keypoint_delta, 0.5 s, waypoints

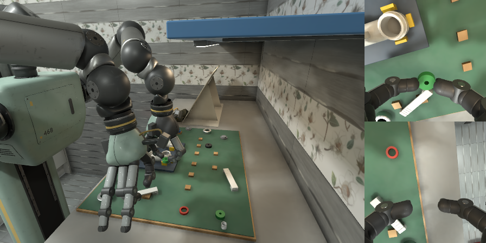R -90 298 334, 21 97 -13, -26 -7 -96, 29, tips 0 -24 129, 23 103 129, 0 23 130, -23 102 129. L -55 319 496, 1 100 0, 84 -1 -55, 16, tips 0 19 129, 23 -88 140, 0 -15 130, -23 -87 141. Base. Camera 397, -1 37 93, 100 2 0

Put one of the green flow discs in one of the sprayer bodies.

R624546526523495476502491474t500500500i500500500m500499500r500500500 L511496633474500500523499501t500496498i500505503m500505498r500503502 B500500500
